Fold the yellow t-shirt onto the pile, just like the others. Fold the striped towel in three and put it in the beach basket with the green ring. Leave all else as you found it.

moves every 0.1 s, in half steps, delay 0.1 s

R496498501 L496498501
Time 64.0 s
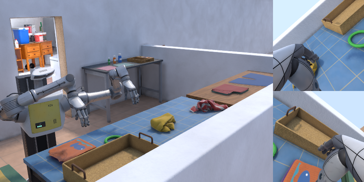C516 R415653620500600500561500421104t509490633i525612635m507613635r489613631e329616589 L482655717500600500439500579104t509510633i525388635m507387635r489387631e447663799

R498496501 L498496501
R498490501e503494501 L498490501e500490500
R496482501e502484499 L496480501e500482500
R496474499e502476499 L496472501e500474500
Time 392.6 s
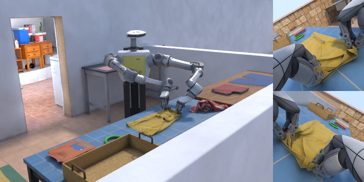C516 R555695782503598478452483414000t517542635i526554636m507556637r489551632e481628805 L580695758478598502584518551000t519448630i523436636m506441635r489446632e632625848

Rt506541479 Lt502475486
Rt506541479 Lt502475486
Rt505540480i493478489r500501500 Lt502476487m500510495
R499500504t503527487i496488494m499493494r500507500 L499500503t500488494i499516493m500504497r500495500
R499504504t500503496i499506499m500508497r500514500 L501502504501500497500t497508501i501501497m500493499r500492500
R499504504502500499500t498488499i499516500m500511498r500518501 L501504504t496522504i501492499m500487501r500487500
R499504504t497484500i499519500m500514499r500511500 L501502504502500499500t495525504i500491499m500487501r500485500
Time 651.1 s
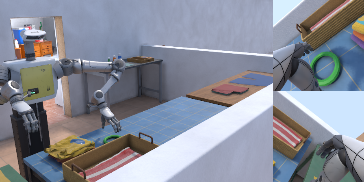C516 R364638560512598488571483432069t512509634i525593635m507594635r488594631e267546559 L448686658500600500428500570104t509511633i525358612m506357612r489356608e461599751

Lt500502499i499503504m500508504r500502501
Lt500499501i496512513m498538510r499526512
Lt500497501i493523519m499576496r498572507
Lt500496502i493527518m500581469r499591475
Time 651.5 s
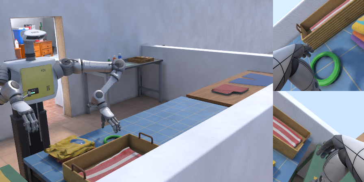C516 R363638560512598488571483432069t512509634i525593635m507594635r488594631e267546559 L447686658500600500428500570104t508514632i522364620m505382621r488373616e461599751

Li496518510m501554463r501568456
Li498509504m501520474r502529462
Li499503501m501504491r502506484
Lm501502494r501501493
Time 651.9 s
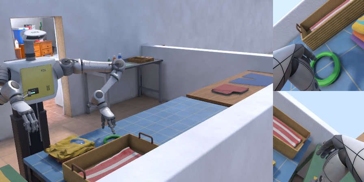C516 R364638560512598488571483432069t512509634i525593635m507594635r488594631e267546559 L447686658500600500428500570075t509510633i516386634m506452585r488456578e461599751

Lt501496501i500502501r500500495
L499500503t501493501i500505502
L499502503t501490500i500508501
L498504501t502490500i500510501
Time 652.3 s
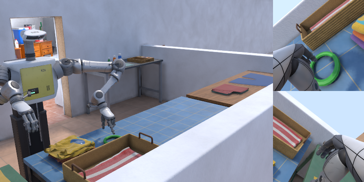C516 R364638560512598488571483432069t512509634i525593635m507594635r488594631e267546559 L447687658500600500428500570066t510505634i516391635m507453580r489456572e461599751

L498504501t502490500i500510500
L498504501t502490497i500510499
L499502503t502490493i500510495
L499502503t503490490i500510492
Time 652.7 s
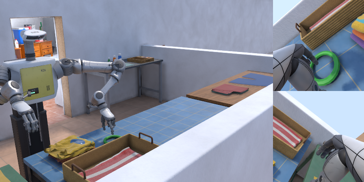C516 R364638560512598488571483432069t512509634i525593635m507594635r488594631e267546559 L447688658500600500428500570046t512491633i516405635m507453580r489456572e461600751

L499504503t502490491i500510490
L498504501t502490495i500509493
L498504501t502491498i501509496
L499504503t499503503i500500501r500500499
